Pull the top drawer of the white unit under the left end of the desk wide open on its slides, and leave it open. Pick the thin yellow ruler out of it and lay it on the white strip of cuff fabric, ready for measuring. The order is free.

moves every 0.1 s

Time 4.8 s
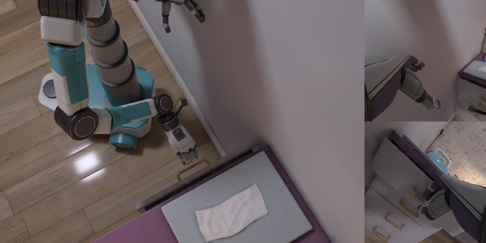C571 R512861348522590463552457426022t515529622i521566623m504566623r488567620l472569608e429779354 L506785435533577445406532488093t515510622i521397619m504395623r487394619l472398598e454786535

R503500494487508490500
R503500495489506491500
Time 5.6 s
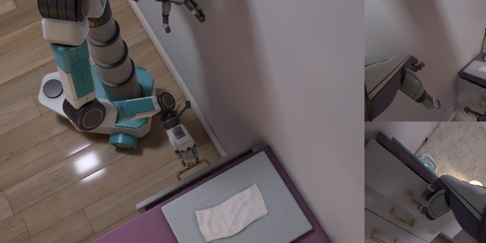C571 R514861346528581448539441429022t515529622i521566623m504566623r488567620l472569608e433784363 L506785435533577445406532488093t515510622i521397619m504395623r487394619l472398598e454786535

R502502499
R505506498
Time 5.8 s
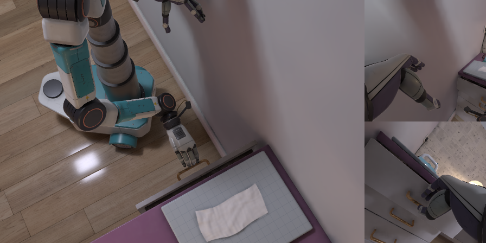C571 R514862346528581449539441429022t515529622i521566623m504566623r488567620l472569608e433784363 L506784435533577445406532488093t515510622i521397619m504395623r487394619l472398598e454786535

R508509497e512502503
R508512495
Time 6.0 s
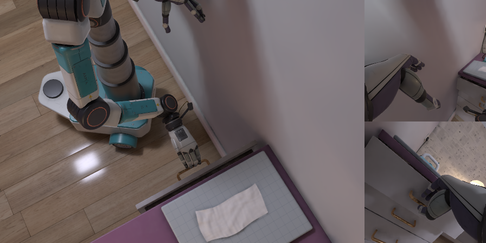C571 R516864345528581448539441429022t515529622i521566623m504566623r488567620l472569608e436785364 L506785435533577445406532488093t515510622i521397619m504395623r487394619l472398598e454786535

R507512493
R504510494t500501500r500498500l500499500
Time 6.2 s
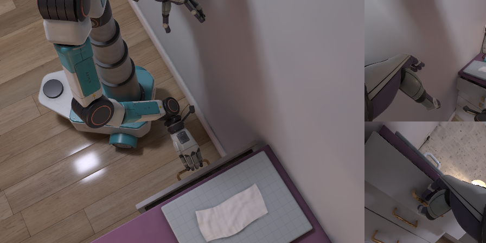C571 R518867343528581448539441429022t515529622i521566623m504566623r488567620l472569608e438786365 L506785435533577445406532488093t515510622i521397619m504395623r487394619l472398598e454786535

R503507496t500505500i500496500m500496500r500495500l500496500
R501505498t500506500i500495500m500495500r500494500l500495500
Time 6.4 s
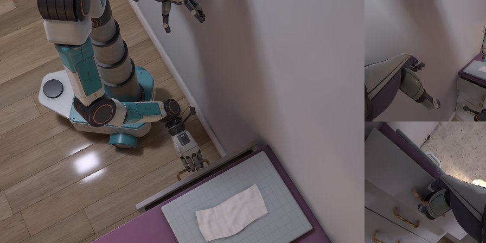C571 R518868342528581448539441429018t515532622i521565623m504564623r488564620l472567608e440786366 L506785435533577445406532488093t515510622i521397619m504395623r487394619l472398598e454786535

R501502498m500495500r500494500l500495500
R501501499t500505500i500495499m500495500r500494500l500495500
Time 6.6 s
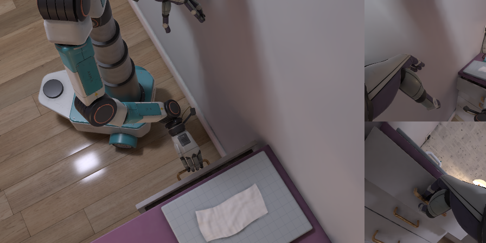C571 R518869342528581448539441429012t515535622i521562623m504561623r488560620l472563608e440786367 L506784435533577445406532488093t515510622i521397619m504395623r487394619l472398598e454786535

Rt500504500i500495499m500495500r500494500l500495500
R500500500t500504500m500495500r500494500l500495500
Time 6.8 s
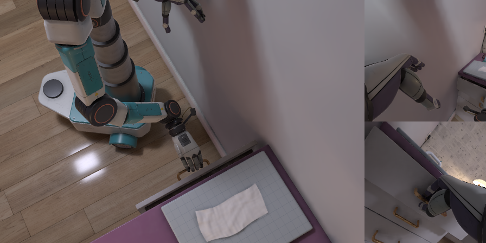C571 R518869342528581448539441429006t515537622i521559622m504558623r487558620l472560608e441786367 L506785435533577445406532488093t515510622i521397619m504395623r487394619l472398598e454786535

R499500502t500505500i500499500m500495500r500499499l500495500
R496500507501500500500t500505500i500502501m500495500l500495499
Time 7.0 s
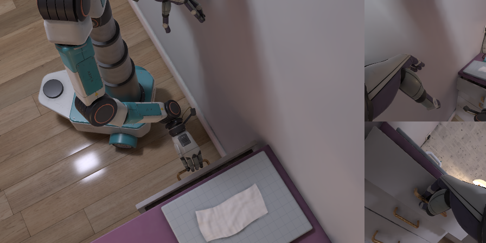C571 R518869342528581448539441429003t515539622i521558622m504556623r487557621l472558608e441786367 L506785435533577445406532488093t515510622i521397619m504395623r487394619l472398598e454786535

R492500515502500501500t500505500m500499500l500495499
R487500524503501502500t501508496i500494498m500497498r500496499l501499500
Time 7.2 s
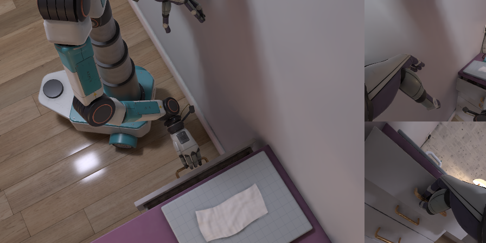C571 R517869344528582449539442428003t515541623i521560622m504557624r487559620l472556607e439786367 L506785435533577445406532488093t515510622i521397619m504395623r487394619l472398598e454786535

R482501532504502502500t503520489i499486496m501492495r501495498l501502500
R479500538506502502500t504530481i499480493m501487493r501492497l501502500
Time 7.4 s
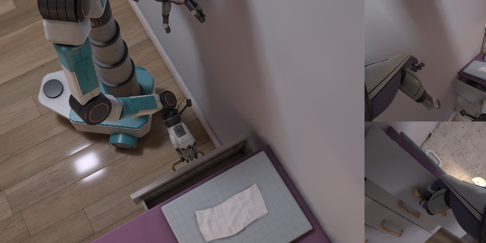C571 R514869351526583451539445426000t516543622i521558622m504557623r487559620l472557608e436787368 L506785435533577445406532488093t515510622i521397619m504395623r487394619l472398598e454786535

R477500542506502503500t505530481i499481493r501491497l501499500
R476499542506502502500r501493498l500497499e485503511
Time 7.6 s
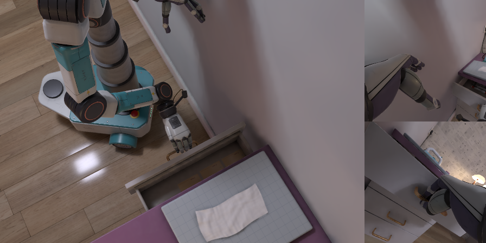C571 R508869361523587456540450423000t516544621i522556621m505554622r487557619l473559608e432788370 L506785435533577445406532488093t515510622i521397619m504395623r487394619l472398598e454786535

R476499543506502502500t504529482e486503511
R477498543506502502500m500492496
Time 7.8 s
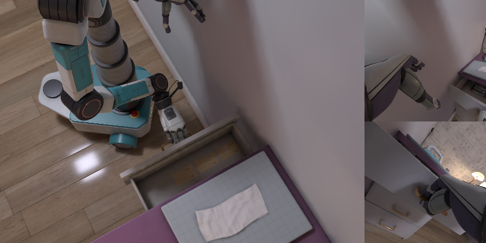C571 R503869370521589459540454421000t516544621i523555621m505553622r488557620l472559607e429788372 L506785435533577445406532488093t515510622i521397619m504395623r487394619l472398598e454786535

R477498543506503502500i497485494l500498500
R477498542506503502500
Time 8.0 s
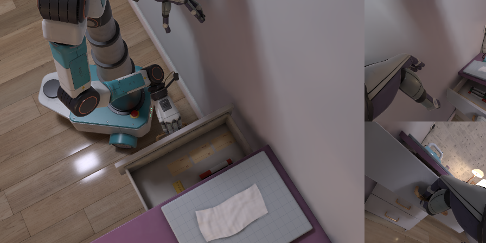C571 R498869379518591463539458418000t515544621i521555621m504553622r488557620l472560608e426789376 L506785435533577445406532488093t515510622i521397619m504395623r487394619l472398598e454786535

R476498542506502503500
R476497542506503503500m501492497r500494498l501494499
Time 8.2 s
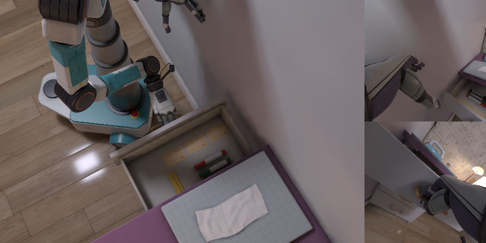C571 R493870388515593466540463416000t515544621i519555621m504553622r488557620l472560608e423790379 L506785435533577445406532488093t515510622i521397619m504395623r487394619l472398598e454786535

R477497540506503502500
R479497536505502501500e491502515
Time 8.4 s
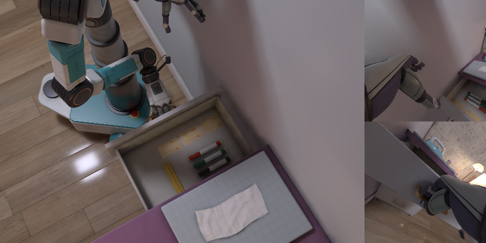C571 R489869396513594470539467414000t515544621i519555621m505553622r487557620l472560608e421791384 L506785435533577445406532488093t515510622i521397619m504395623r487394619l472398598e454786535

R483497529504502501500
R486497523504503501500
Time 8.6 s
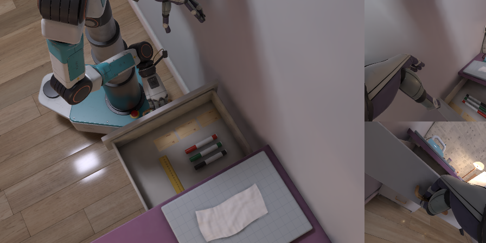C571 R485869402512595472539470413000t515543621i519554621m505552622r487557620l472560608e420791386 L506785435533577445406532488093t515510622i521397619m504395623r487394619l472398598e454786535

R489498518
R491498514502502500500
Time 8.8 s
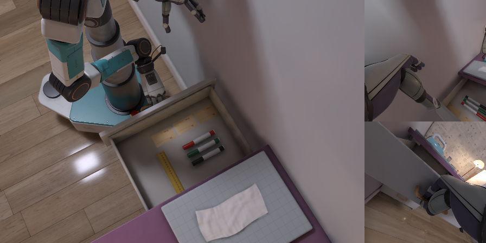C571 R484870405511596473539471412000t515543621i519554621m505552622r487557620l472560608e418791388 L506784435533577445406532488093t515510622i521397619m504395623r487394619l472398598e454786535

R494497508t506529482i501487495m500494497r501493497l500493499
R497497504
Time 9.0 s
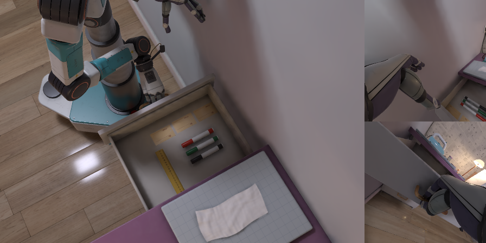C571 R483869407511596474539472412000t515543621i520554621m505552622r487557620l472560608e418791389 L506785435533577445406532488093t515510622i521397619m504395623r487394619l472398598e454786535

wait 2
Rt505529483i500489496m500495497r501495498l500495499
Rt502515493i500495498m500498499r501497499l500497499
Rt500499500i499500500m500501500r499500500l500501500
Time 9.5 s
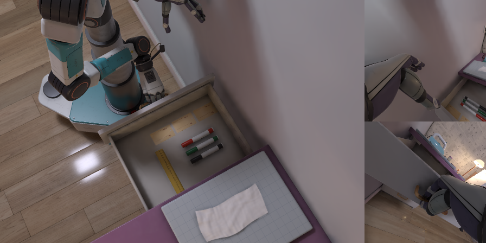C571 R483869407511596474539472412000t515542621i520554621m505553622r487557620l472560608e418791389 L506785435533577445406532488093t515510622i521397619m504395623r487394619l472398598e454786535

Ri499500500r500501500
Ri500501500m500501500
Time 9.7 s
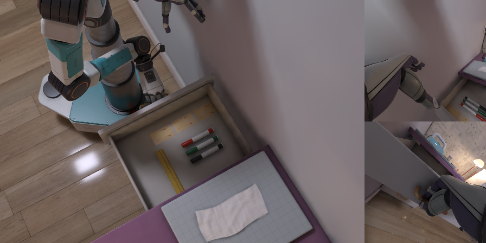C571 R483869407511596474538472412000t515540622i520555621m505554623r487558620l473561608e418791389 L506785435533577445406532488093t515510622i521397619m504395623r487394619l472398598e454786535

Rt500500499r500501500l500501500
Rt500500499i500501500m500501499r500501499l500502500
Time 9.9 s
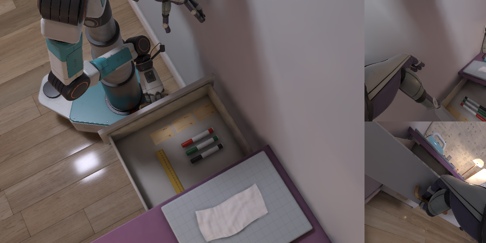C571 R483869407511596474538472412001t515540622i520556621m505555623r487559620l473561608e418791389 L506785435533577445406532488093t515510622i521397619m504395623r487394619l472398598e454786535

Rt500495499i500505501m500506499r500504500l500505500
Rt500493500i500509501m500509500r501505499l500505500
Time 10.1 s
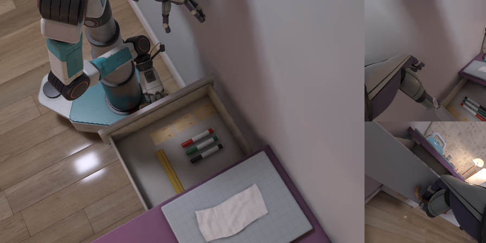C571 R482869407511596475537472412005t515538621i520559622m505557622r487562620l473564608e418791390 L506785435533577445406532488093t515510622i521397619m504395623r487394619l472398598e454786535

Ri501508501m499510500r501505499l499504500
Rt500497501i501503501
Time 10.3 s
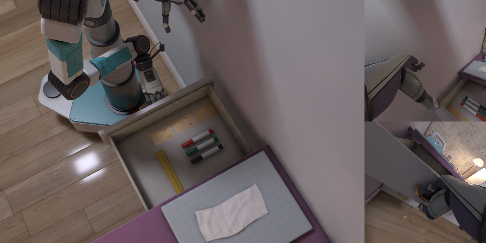C571 R482869407511596474537472412013t515534621i520563622m505561622r488565620l473566608e417791390 L506785435533577445406532488093t515510622i521397619m504395623r487394619l472398598e454786535

R500496499t500496501i501503501m499510500r500504499l499504500
R499491500t500498500i501500500r500502499l500502500
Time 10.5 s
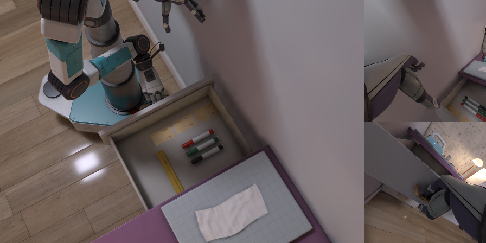C571 R482868408511596474537472411019t514532622i521565623m504565622r488568619l472568608e417791390 L506785435533577445406532488093t515510622i521397619m504395623r487394619l472398598e454786535

R499484501t501496500i500503500m499510500r500504499l500504500
R499477502i500502500r500502500
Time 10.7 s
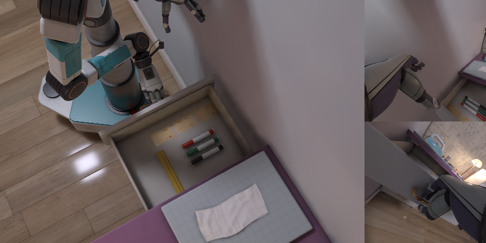C571 R482864408511596474537472411023t515530622i521566623m504570622r488570618l472570608e416791389 L506785435533577445406532488093t515510622i521397619m504395623r487394619l472398598e454786535

R499469502r500500501
R500461501t500497500i500502500m500504501l500501500e486496494
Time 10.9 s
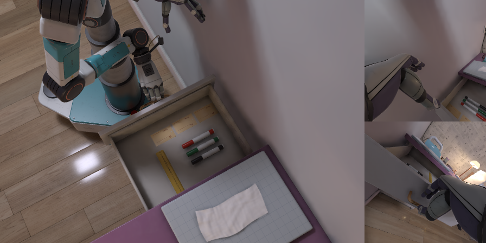C571 R482857409511596475537472411027t515529622i521567623m503573622r488570619l472571608e414790388 L506785435533577445406532488093t515510622i521397619m504395623r487394619l472398598e454786535

R500455498499497499500t500494501i500505500m501501501r500502501l500503500e477493500
R500453494495493498500t500491501i500508500m501502501r500506500l500506499e473491499
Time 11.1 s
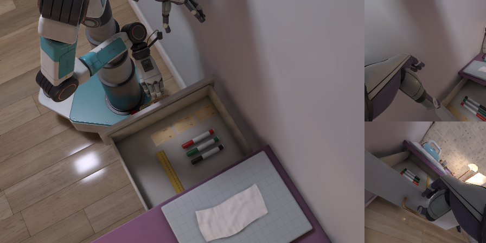C571 R482847408513596474540471413032t515526622i521570623m504574623r488570620l472573608e409789387 L506784435533577445406532488093t515510622i521397619m504395623r487394619l472398598e454786535

R502459484493490496500t500489500i500510500m501505500r500510500l500508499e474489491
R505468471492488495500t500489500i500511500m500508500r500511500l501508498e481487474
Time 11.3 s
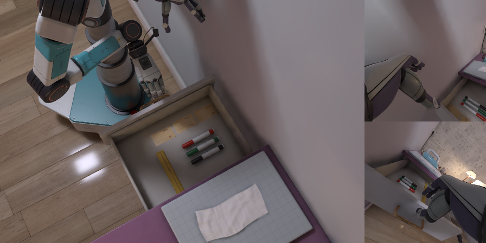C571 R483838404518594470546465418042t515519622i521576623m504577623r488577619l472578607e404786386 L506785435533577445406532488093t515510622i521397619m504395623r487394619l472398598e454786535

R507480461492488495500t500488500i500511500m500510500r500511500l501508498e491485460
R509492455492490495500t500488500i500511500m500511500r500511500l500508498e498484455
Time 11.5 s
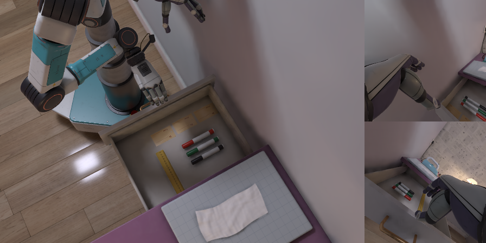C571 R484835397522592467550460423052t515514622i521581623m504582623r488582620l473581606e401783377 L506784435533577445406532488093t515510622i521397619m504395623r487394619l472398598e454786535

R509498456493491495500t500488500i500511499m500511500r500512500l500508498e501483458
R508500460494492497500t500488500i500511498m500511500r500512500l500508497e502483463
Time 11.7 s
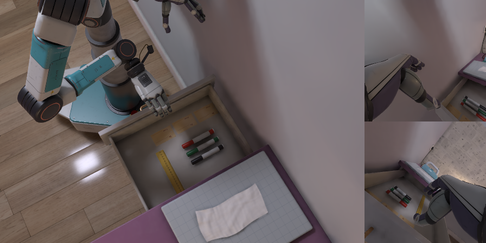C571 R487834385529588463554453430070t515505622i521590623m504590623r488591620l473588605e402779368 L506784435533577445406532488093t515510622i521397619m504395623r487394619l472398598e454786535

R506501469496494498500t500488500i500511498m500511500l499511496e502486473
R503501480498497498500m500508500r500507500l499510496e501491483
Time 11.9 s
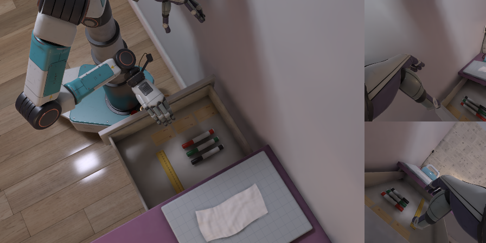C571 R488835379532587463556451434084t515498623i521597621m504597623r487596620l472594602e402776361 L506785435533577445406532488093t515510622i521397619m504395623r487394619l472398598e454786535

R501500490499498499500r500505500
hold
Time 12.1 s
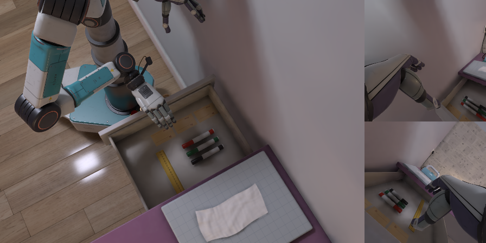C571 R489835377533587463557450435088t515496622i521599621m504599623r487599620l472598601e402775359 L506785435533577445406532488093t515510622i521397619m504395623r487394619l472398598e454786535

hold
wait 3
Ri499501500m500494500r500498500
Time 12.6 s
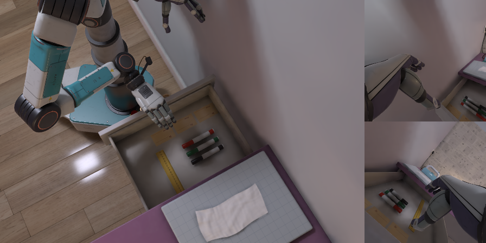C571 R489835377533587463557450435090t515495622i521599621m504600623r487601620l472598600e402775359 L506785435533577445406532488093t515510622i521397619m504395623r487394619l472398598e454786535

Rt500498500i497503499m500478497r500481501l500492503
Rt500496500i495504499m501453484r501452490l502472505
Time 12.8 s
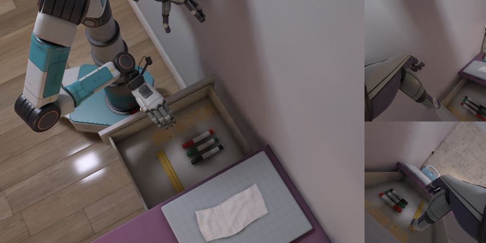C571 R489835377533587463557450435087t515495622i520600620m504593623r487596620l472597601e402775359 L506785435533577445406532488093t515510622i521397619m504395623r487394619l472398598e454786535

Rt500496500m502446469r503440471l507446491
Rt500497500i497502499m502461473r504450460l508446474
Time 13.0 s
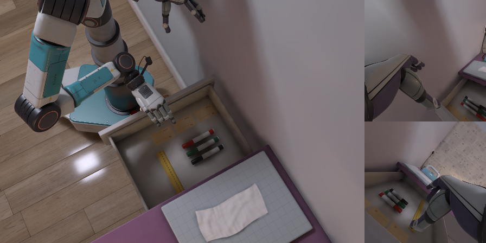C571 R489835377533587463557450435077t515492622i518602619m505567616r488569618l473582605e402775359 L506785435533577445406532488093t515510622i521397619m504395623r487394619l472398598e454786535

Rm501483482r503474467l506462469
Rm501494492
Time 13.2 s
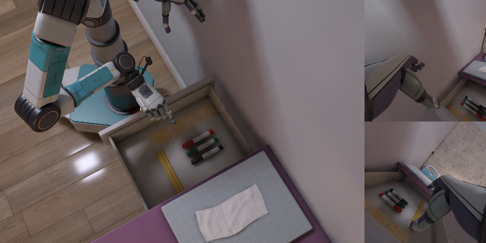C571 R489835377533587463557450435066t515490622i516603619m506540595r491533585l479538583e402775359 L506785435533577445406532488093t515510622i521397619m504395623r487394619l472398598e454786535

Rm500497493r500499494l503495489
R500500499t500502500i500498501m500497494r500500497l502498494
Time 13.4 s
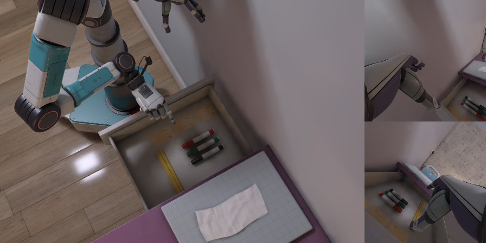C571 R489835377533587463557450435066t515490622i516603619m506538591r491531580l480534574e402775359 L506785435533577445406532488093t515510622i521397619m504395623r487394619l472398598e454786535

R501502496501498502500t500506500i500495502l502499496
R501506491503495504500t500509499i500492502
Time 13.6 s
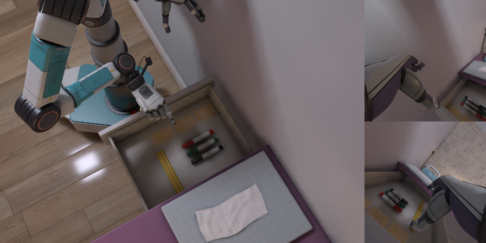C571 R489835377533587463557451435064t515491622i516602619m506537588r491532579l481533572e403774358 L506785435533577445406532488093t515510622i521397619m504395623r487394619l472398598e454786535

R502511484505491507500t500510500i500491503
R502515478507489510500t500509499i499491500
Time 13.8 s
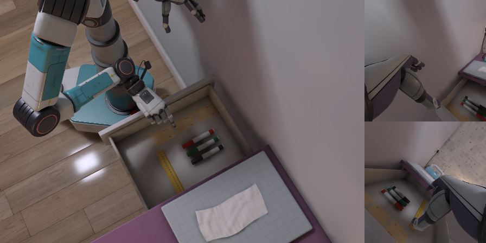C571 R489838374530590469565457437053t515498622i516596621m506536587r491532578l481532571e403771353 L506784435533577445406532488093t515510622i521397619m504395623r487394619l472398598e454786535

R502516476508488511500t500510494i499491496
R503516476508487511500t500511488i500491490
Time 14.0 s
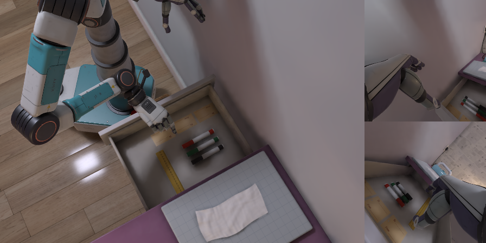C571 R489841370526593474571464440046t515503622i515591621m506536587r491532578l481532571e405766345 L506784435533577445406532488093t515510622i521397619m504395623r487394619l472398598e454786535

R503517475508486511500t500509487i501490486
R503517475508486511500t501509489i502490487
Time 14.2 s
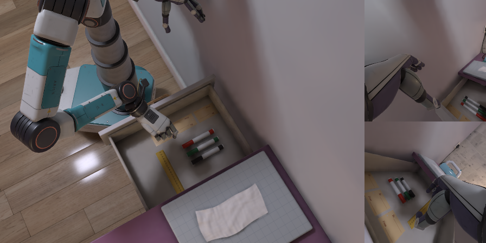C571 R490845365520596482580473446035t515510614i515585615m506536587r491532578l481532571e408760338 L506784435533577445406532488093t515510622i521397619m504395623r487394619l472398598e454786535

R503517475508487511500i501496493
R504517476507487511500t501506497i501497497
